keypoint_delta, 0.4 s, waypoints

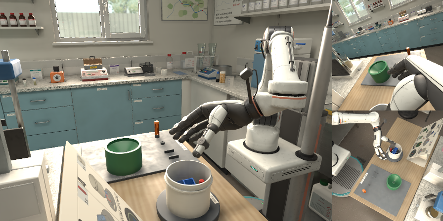R 54 294 608, -74 61 -30, -33 7 94, 136, tips 21 -15 176, 30 146 178, 6 147 178, -18 148 173, -39 144 148. Camera 469, 0 32 95, 100 1 0

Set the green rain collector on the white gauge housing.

R404511612499508506500495507t500500500i500501500m500500500r500500500l500503499
